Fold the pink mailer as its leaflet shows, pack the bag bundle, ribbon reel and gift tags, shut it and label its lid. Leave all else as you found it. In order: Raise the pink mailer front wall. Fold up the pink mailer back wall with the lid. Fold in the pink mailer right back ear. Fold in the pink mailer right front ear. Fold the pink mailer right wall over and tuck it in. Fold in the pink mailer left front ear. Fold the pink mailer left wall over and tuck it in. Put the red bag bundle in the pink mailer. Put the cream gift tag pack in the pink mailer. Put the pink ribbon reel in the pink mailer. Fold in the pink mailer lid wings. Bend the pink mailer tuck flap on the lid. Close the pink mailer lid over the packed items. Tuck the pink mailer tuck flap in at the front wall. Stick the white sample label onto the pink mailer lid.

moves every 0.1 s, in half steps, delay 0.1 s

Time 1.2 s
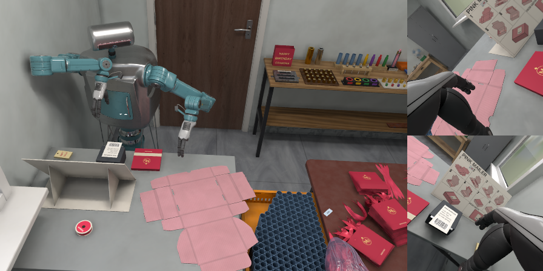C540 R388755600500600500477500403096t515488623i521606624m504606625e330693594 L493778561500600500523500597096t515512623i521394624m504394625e519767642

hold
B500502501
B500508502
B500517504
B500526506
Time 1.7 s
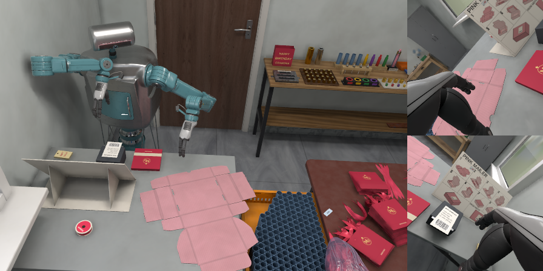C540 R390755600500600500477500403096t515488623i521606624m504606625e331693593 L495778560500600500523500597096t515512623i521394624m504394625e520766642

B499534508
B499541510
B499547512
B499553513
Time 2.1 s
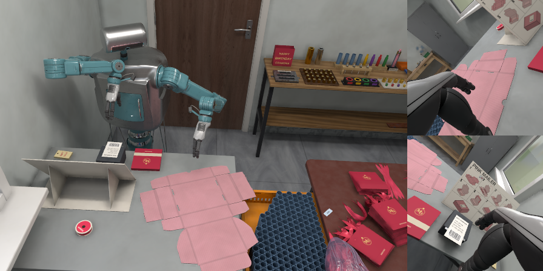C540 R407755596500600500480500402096t515488623i521606624m504606625e347693589 L514778560500600500520500598096t515512623i521394624m504394625e535766642

B499559515
B499563516
B498566516
B498568516
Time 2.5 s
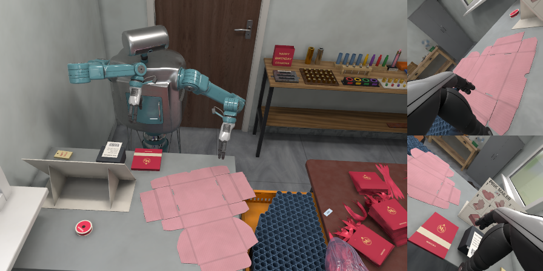C540 R437755591500600500485500401096t515488623i521606624m504606625e375693581 L545778560500600500515500599096t515512623i521394624m504394625e561766643

B498569517
B498569518
B498568517
B499566516
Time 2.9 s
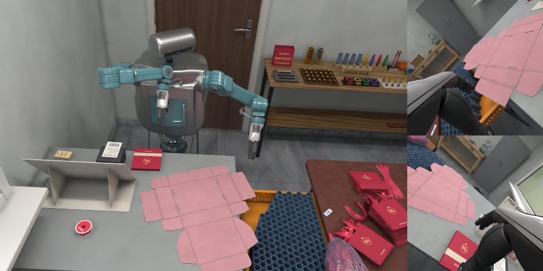C540 R471755587500600500490500401096t515488623i521606624m504606625e410693574 L581778561500600500510500599096t515512623i521394624m504394625e592767645

B499564516
B499560515
B499555514
B499549512
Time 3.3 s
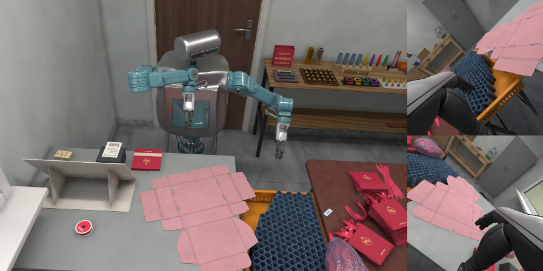C540 R499755585500600500494500400096t515488623i521606624m504606625e442693569 L610778564500600500506500600096t515512623i521394624m504394625e621767649

B499542511
B499535509
B499528507
B500520505
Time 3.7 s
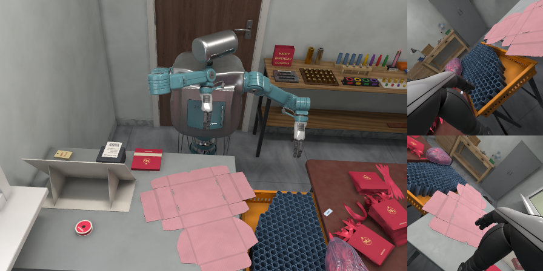C540 R522755584500600500498500400096t515488623i521606624m504606625e465693566 L634778567500600500502500600096t515512623i521394624m504394625e640767652

B500512503
hold
hold
B500500500
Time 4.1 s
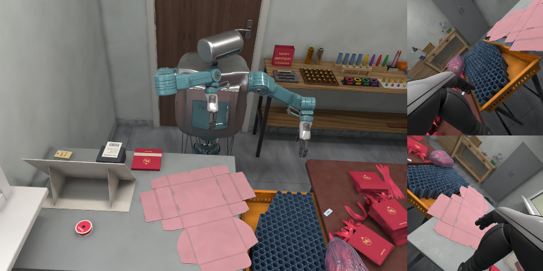C540 R527755584500600500499500400096t515488623i521606624m504606625e472693566 L639778568500600500501500600096t515512623i521394624m504394625e646767654

hold
R500500500503504497500
R497500500505508494500
R494498498509512492500
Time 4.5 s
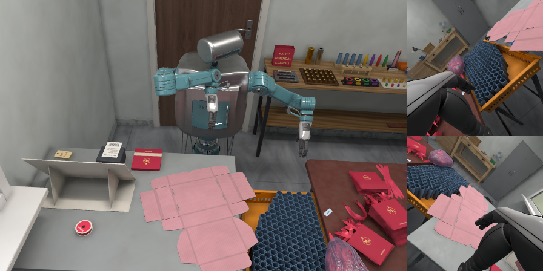C540 R527755585501600501497501400096t515488623i521606624m504606625e471693566 L639778568500600500501500600096t515512623i521394624m504394625e646767654

R494498498512518489500
R493498499517524486500
R492496501521528482500
R490494499524532479500
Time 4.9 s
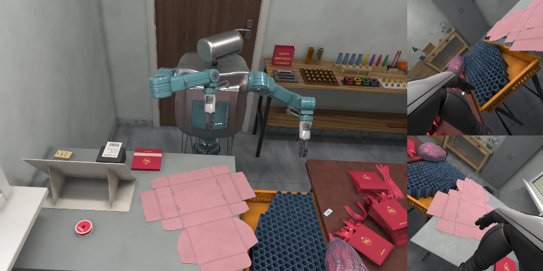C540 R526754585511599511483513402096t515488623i521606624m504606625e467696564 L639778568500600500501500600096t515512623i521394624m504394625e646767654

R490494499527536476500
R493490502533540471500
R496488507539542468500
R498484511543544463500
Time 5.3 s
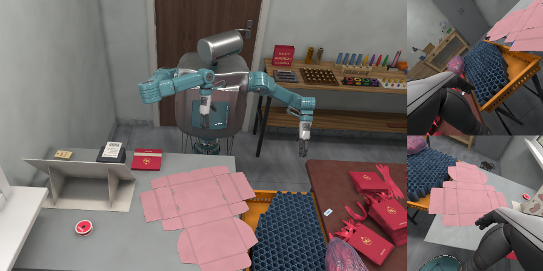C540 R525752586535590526463539416096t515488623i521606624m504606625e456702563 L639778568500600500501500600096t515512623i521394624m504394625e646767654

R502478515551546457500
R507472517559548453500
R507466517566550452500
R505460510570554450500
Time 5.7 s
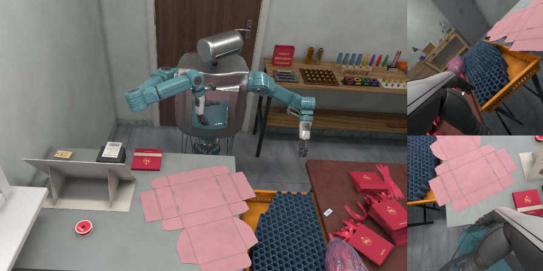C540 R528746589571560538458578454096t515488623i521606624m504606625e440714564 L639778568500600500501500600096t515512623i521394624m504394625e646767654

R498452499576558450500
R491446486580560451500
R481444476583558453500e425574565
R481446473583550456500e435572565
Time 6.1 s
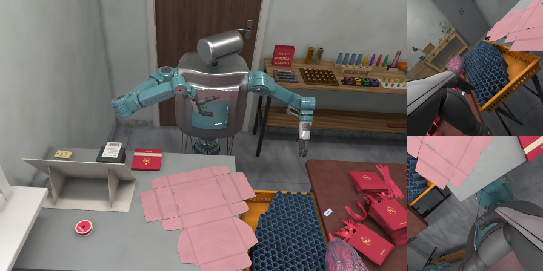C540 R528733588597510520485597520096t515488623i521606624m504606625e422729573 L639778568500600500501500600096t515512623i521394624m504394625e646767654

R490452484582536455500e457570558
R509454502576518450500e483576541
R525454514571502443500e509586524
R529452512568498437500e531596516
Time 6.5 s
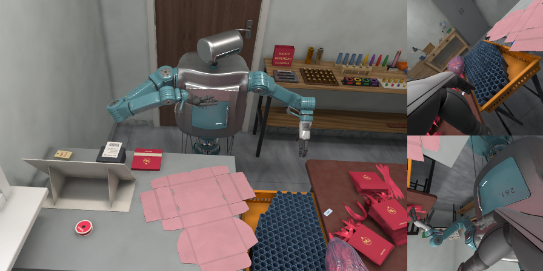C540 R527721584596473493524567571096t515488623i521606624m504606625e413744584 L639778568500600500501500600096t515512623i521394624m504394625e646766654

R525454498569502436500e540602521
R516462479573508441500e546606532
R508478457576516447500e551604545
R500498436583522453500e551600558
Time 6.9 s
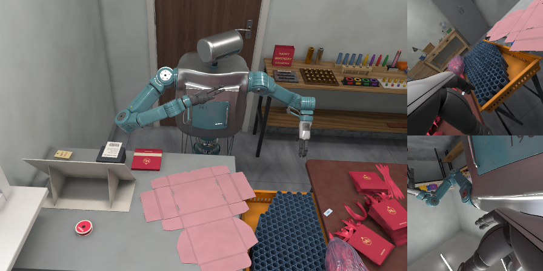C540 R531711581577446466544507589096t515488623i521606624m504606625e420765589 L639778568500600500501500600096t515512623i521394624m504394625e646767653

R492518421590520464500e547586559
R486522422584512477500e534556546
R484516433570504487500e517526523
R484508449559496493500e508508507
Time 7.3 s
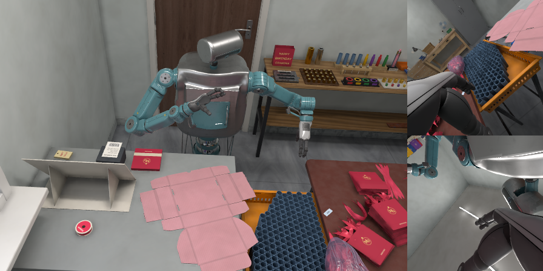C540 R529715565560461431550451571096t515488623i521606624m504606625e428781600 L639778568500600500501500600096t515512623i521394624m504394625e646767654

R486508458552490495500e501502498
R491512465554486496500
R494514476551484499500e501498496
R498514487547482501500e501498496
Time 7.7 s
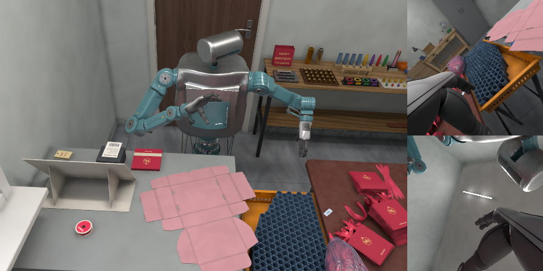C540 R526718555563489424545424548096t515488623i521606624m504606625e429782600 L639778568500600500501500600096t515512623i521394624m504394625e646767654

R500516497543480503500e500496497
R497524500543480506500e494496500
R486542495543482514500e486496509
R462576483550492528500e472496529
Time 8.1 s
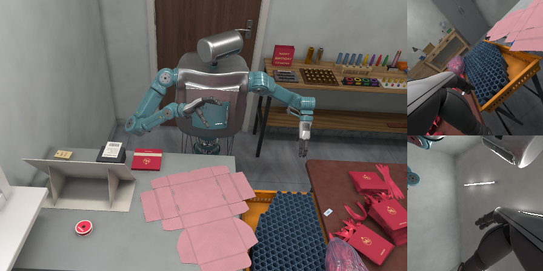C540 R525724554574518436542413524096t515488623i521606624m504606625e428781600 L639778568500600500501500600096t515512623i521394624m504394625e646766654

R435608475551504542500e458492545
R411622478550510549500e448488556
R399622488546512551500e447482557
R395612501543512551500e451478556
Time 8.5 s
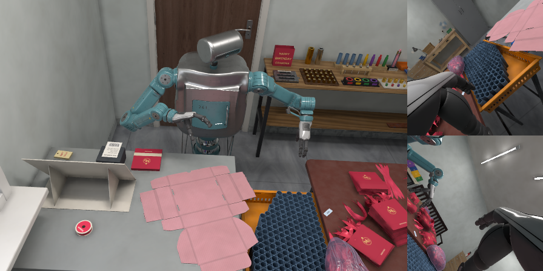C540 R510748550560560448567426493096t515488623i521606624m504606625e420780609 L639778568500600500501500600096t515512623i521394624m504394625e646767654

R396600516540510548500e457474550
R398584528538508544500e459470544
R402570536535506542500e461468538
R408556542532504539500e468468533
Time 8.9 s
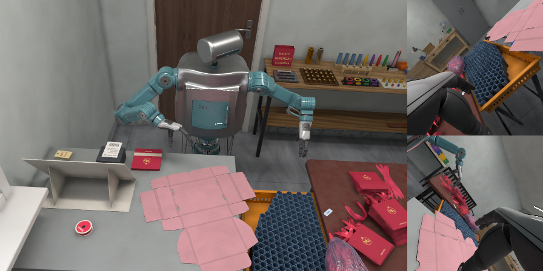C540 R487769555532589467586458471096t515488623i521606624m504606625e411774620 L639778568500600500501500600096t515512623i521394624m504394625e646767654

R417544544531502535500e471468527
R425534543529500531500e475468523
R433524540526500528500e479470518
R442516539523500525500e483472514
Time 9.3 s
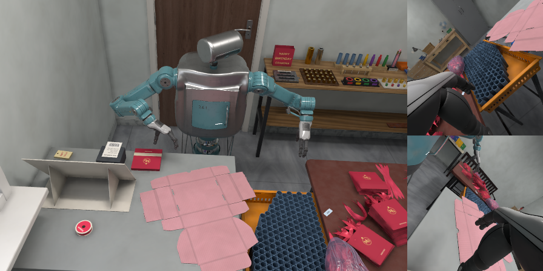C540 R469779565509599487593487465096t515488623i521606624m504606625e404768627 L639778568500600500501500600096t515512623i521394624m504394625e646767653

R450512536518498521500e484476512
R459508528517498517500e485480508
R467504522512500513500e490484505
R477500517509500511500e493486502
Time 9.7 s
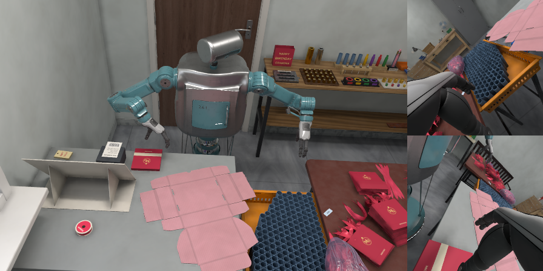C540 R458781572495600500594505465096t515488623i521606624m504606625e401763630 L639778568500600500501500600096t515512623i521394624m504394625e646767654

R484500512508498507500
hold
hold
hold
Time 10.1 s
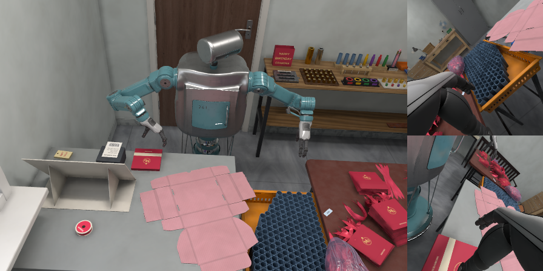C540 R455781574491600504594510466096t515488623i521606624m504606625e400761631 L639778568500600500501500600096t515512623i521394624m504394625e646767653

R500524494499488502500
R499548489499474502500
R499568483500464500500
R500578479500458500500
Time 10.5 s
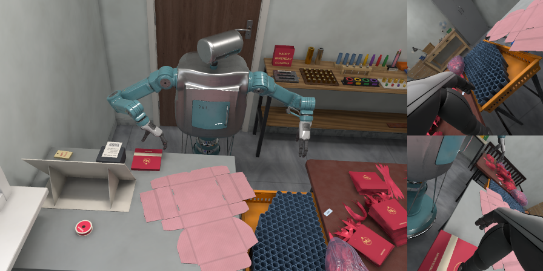C540 R455786573490599503596510475096t515488623i521606624m504606625e400762630 L639778568500600500501500600096t515512623i521394624m504394625e646767654

R499578483498464499500
R496568489498476499500
R493554496
R486542498499498502500
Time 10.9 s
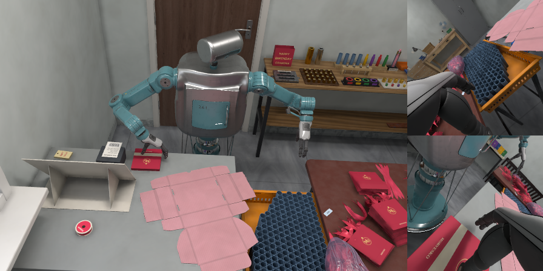C540 R454803570490600500600510500096t515488623i521606624m504606625e403767628 L639778568500600500501500600096t515512623i521394624m504394625e646767653

R477524499
R470506495
R467500492500502500500e498496506
R468500491 L498502496
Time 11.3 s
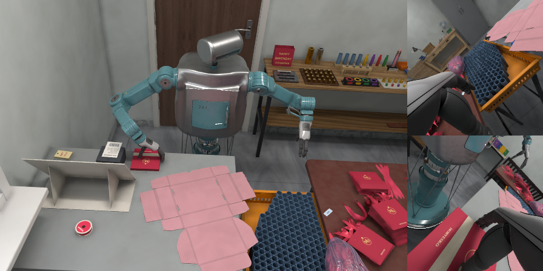C540 R449807569490599499599510500096t515488623i521606624m504606625e403767630 L639778568500600500501500600096t515512623i521394624m504394625e646767654

R473500492500502500500 L489512477497498503500
R477496493 L476524455496494505500
R491478495502502501500 L455530436495492506500
R504456495500504500500 L436530431495492506500
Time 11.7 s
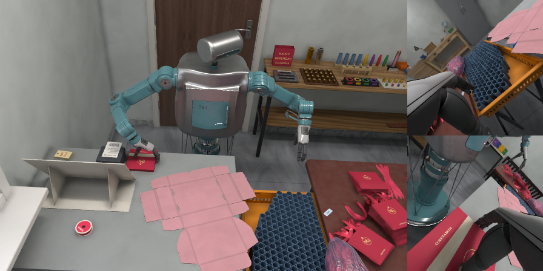C540 R444807567490600500600510499096t515488623i521606624m504606625e403766630 L636781563498600499499501600096t515512623i521394624m504394625e647766651

R517438480500510497500 L420524433496494507500
R524430460501518493500 L409516439498496506500
R531434437501526487500 L404512446500496506500e512486410
R537444421500534484500 L403510450500496506500e495504403
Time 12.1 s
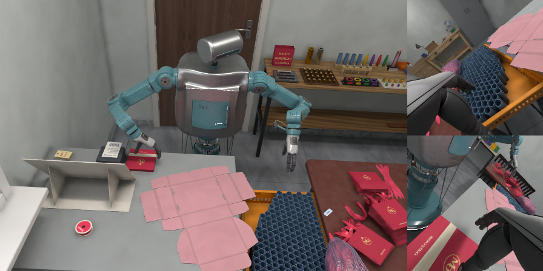C540 R448793561493600501599507489096t515488623i521606624m504606625e402764625 L618786548494600497494503600096t515512623i521394624m504394625e652763637

R539456409498542485500 L402510451500496506500e470530397
R537470403495544485500 L399510452502494504500e445550396
R534482397492546488500 L399510452503492503500e426556396
R533492396489548491500 L399512452503490500500
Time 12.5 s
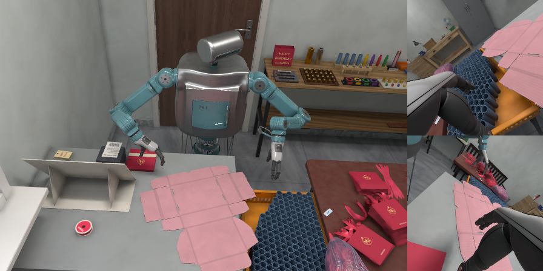C540 R456785542504600500592496460096t515488623i521606624m504606625e407767611 L597789537491600498490501599096t515512623i521394624m504394625e647768615

R531502394488548492500 L400518450503482497500
R527506393490548494500 L403518453502476491500
R521512394493550496500 L415518460502476489500
R516518394496552499500 L433516468501478490500
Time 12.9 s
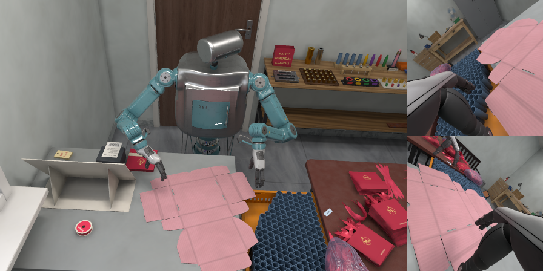C540 R463785519508599492572489432096t515488623i521606624m504606625e416770599 L577792527496600500476499597096t515512623i521394624m504394625e626777594

R507524395500552500500 L463510481500486494500
R499530398503550503500
R496530414506542505500 L500500500
R494526434506534505500 L500500500
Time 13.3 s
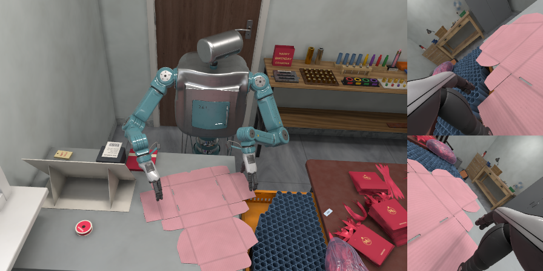C540 R464789500505599491546490412096t515488623i521606624m504606625e428771587 L570794524500600500468500595096t515512623i521394624m504394625e615779587

R493516462503520503500
R496508486
hold
hold
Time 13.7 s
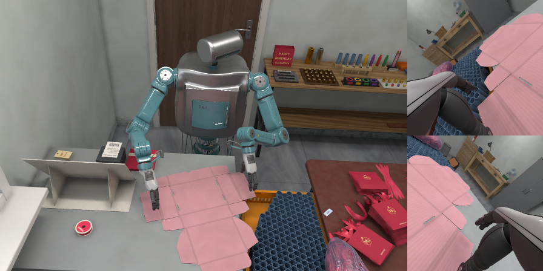C540 R464792491502600494532493405096t515488623i521606624m504606625e434769581 L570794524500600500468500595096t515512623i521394624m504394625e615779587

hold
R499502502
R499502502
R497502500
hold
R500502500500502500500
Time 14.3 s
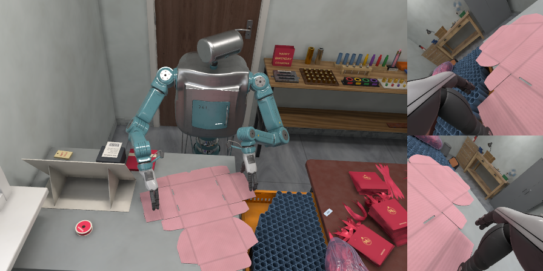C540 R463793491502600493532493406096t515488623i521606624m504606625e434769581 L570794524500600500468500595096t515512623i521394624m504394625e615779587

hold
hold
R502514483509500502500 L504512490504500501500
R504530469517500505500 L506524478509500502500
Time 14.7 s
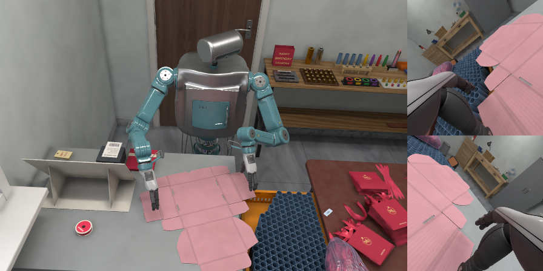C540 R463793491502600493531493405096t515488623i521606624m504606625e434769581 L570794524500600500468500595096t515512623i521394624m504394625e615779587

R505546464522500506500 L507540474514502505500
R502554470523500507500 L506548478516502506500
R502550483518500507500 L502548489513500503500
R501540493510500504500 L501542496509500502500
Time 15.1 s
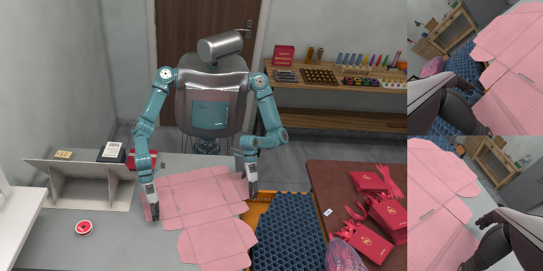C540 R464802485498600509531509405096t515488623i521606624m504606625e443762572 L571801520497600509469490595096t515512623i521394624m504394625e614779586

R498528499 L500530500
R499518502 L500518500
R500510500
L500504500
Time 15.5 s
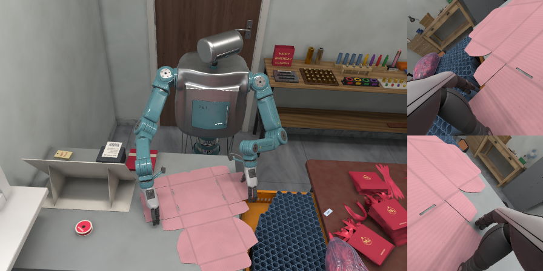C540 R464808484496599512531513406096t515488623i521606624m504606625e446761570 L571808519496599513469486594096t515512623i521394624m504394625e613780587

L500502500
hold
R499508504m500502500
R502508513 L496500507
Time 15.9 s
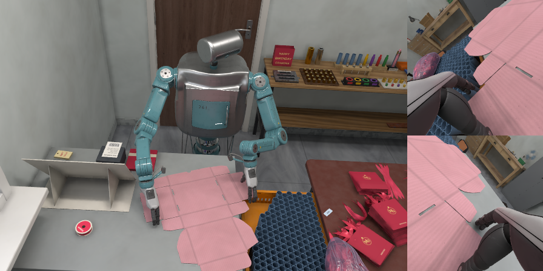C540 R464808484496599512531512406096t515488623i521606624m504605625e446761571 L571809519496599513469486594096t515512623i521394624m504394625e613781588

R506506524504502501500m500502500 L494498513
R511506536504504501500m501501501 L497498516500502500500
R513506543504506501500m501499501 L502500513500506500500
R515506553503510500500m501497501 L513500506500510500500
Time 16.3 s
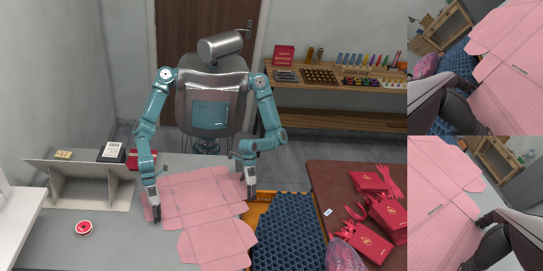C540 R465808489496599512529512405096t515488623i521606624m503610625e444765574 L571808522496599513470487595096t515512623i521394624m504394625e613781589

R515506558503514500500m501495501 L525500498502514501500
R515506561503516500500 L529500494502516501500
R517506560504516501500m501494501 L528500495500516500500e533486508
R515506558506516500500 L527500497500516500500
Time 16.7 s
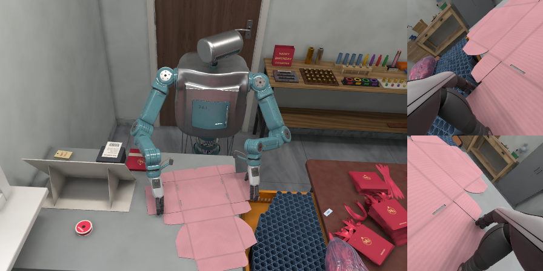C540 R468808498497599511521512403096t515488623i521606624m504609625e439773582 L575808522497599514479486597096t515512623i521394624m504394625e618780591

R514506560506516500500m501494501 L524500497500516500500
R513506562503516500500m501494502 L520502499500516500500
R511506563503514500500i500499500 L517502502500514500500
R511506563504514501500m500494502 L514502502500514500500
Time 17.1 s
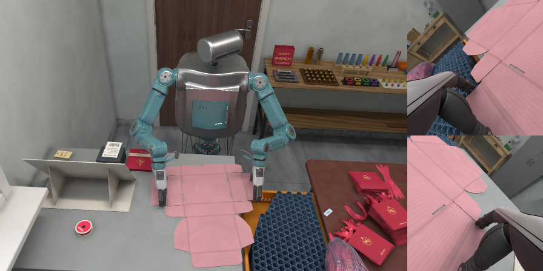C540 R472808512499599511508511401096t515488623i521606624m505608625e436779589 L580809522499599514492486599096t515512623i521394624m504394625e624778593

R511506560506514500500m500494501 L513502503500514500500
R509506553506512500500 L511502502500512500500
R506506542506510500500i500501500 L509502502500508500500
R503506527 L504502501500504500500
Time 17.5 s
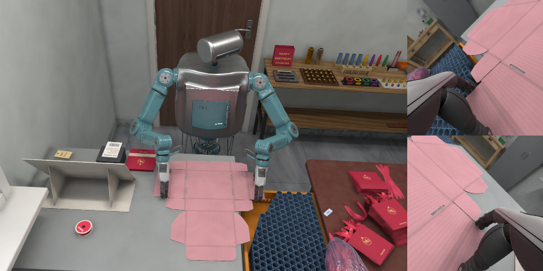C540 R474808523500599512499512401096t515488623i521605624m505606625e435783596 L583809522500599514501486599096t515512623i521394624m504394625e628776595

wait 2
Rm499496501
R499506504503502500500 B499500500
B491500500
B478501499
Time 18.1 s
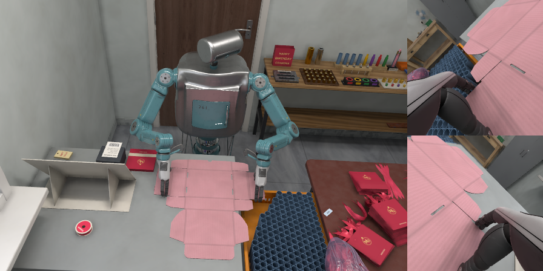C540 R474808525501599512498512401096t515488623i521606624m505606625e435784598 L584809522500599514502486599096t515512623i521394624m504394625e628776595

B463501499
B451501499
B445501499
R500506506 B446502499
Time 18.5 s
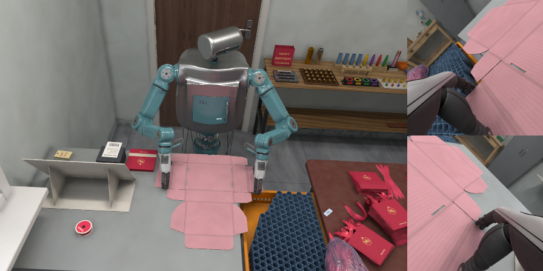C540 R474808539501599512497512401096t515488623i521606624m504607625e435784613 L584809537500599514502486599096t515512623i521394624m504394625e629776609

B453502499
B463501499
B478500499
Rm500496500 B493500500
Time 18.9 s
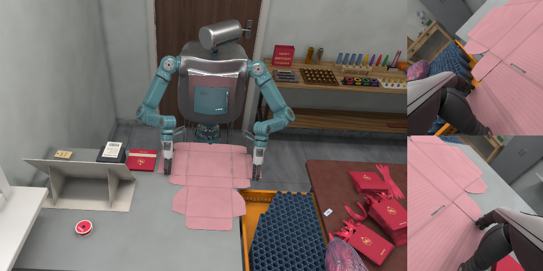C540 R475808561501599512497512401096t515488623i521606624m504606626e436784634 L584809558500599514503486599096t515512623i521394624m504394625e630776630

hold
Rm501498500 L501502496
Rm501502501
Rm501503501
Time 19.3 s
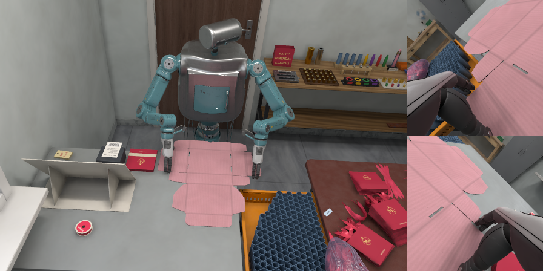C540 R475808562501599512496512401096t515488623i521606624m503601625e436784636 L585809559500599514503486599096t515512623i521394624m504394625e630776632

Rm501504500
Rm501505500
Rm501506500
Rm501507500
hold
R498500499500500500500t500501500i500499500m501503499 Lt500499500i500501500m500501500
R498484493t500506501i500494501m500495499 L501484493t500494501i500506501m500507500
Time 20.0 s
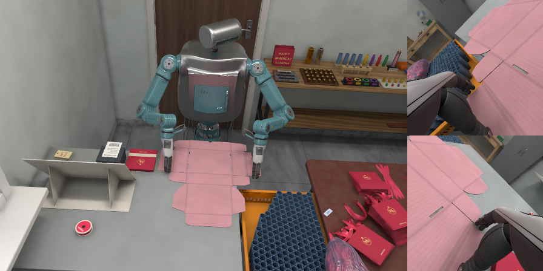C540 R475807563501599512496512401096t515488623i521606624m504604626e436784636 L585809559500599514503486599096t515512623i521394624m504394625e630776632

R496462486t500512501i500489501m500489499 L503462487t500489501i500511501m500512500
R508454485501488498500t500515501i500486501m499488500 L499450502493508505500t500485501i500514501m500512500
R525458487498474499500t500513500i500488500m500487500 L490454526484518510500t500487500i500513500m500512500
R543474493497462497500t500512500i500489500m500487500 L485472553477526514500t500488500i500512500m500512500
